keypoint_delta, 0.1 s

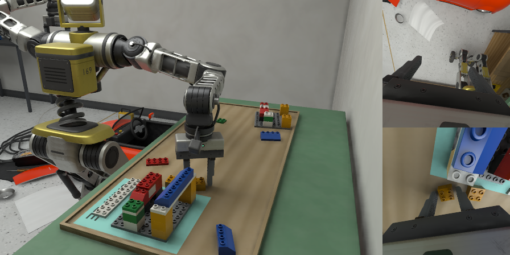R 19 423 706, 0 100 0, -99 0 -11, 44. L -633 199 1604, 0 100 0, 92 0 -38, 110. Base. Camera 1272, 0 37 93, 100 0 0

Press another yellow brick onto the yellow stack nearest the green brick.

R500501500499499500499499500 L500500500 B500500500
